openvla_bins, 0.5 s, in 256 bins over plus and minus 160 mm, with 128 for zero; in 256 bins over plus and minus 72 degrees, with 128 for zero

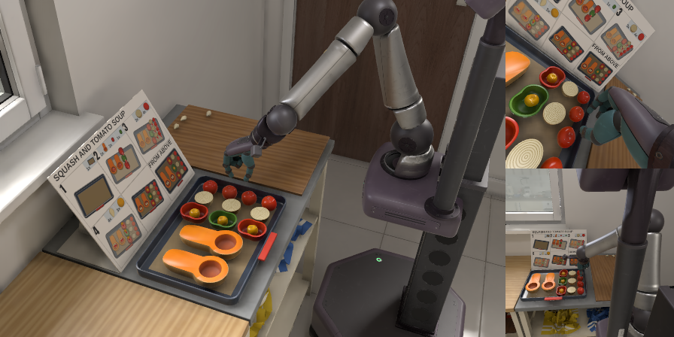R -39 19 1547, -1 78 63, -93 -24 29, 17, tips 15 25 124, 15 69 126, 7 44 74, -10 41 65, -21 39 59. Base. Camera 1080, 1 -78 -63

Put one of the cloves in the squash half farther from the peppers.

102 66 204 127 126 126 44 128 128 128 128 128 128 128 128 128 128 128 128 128 128 128 128 128 128
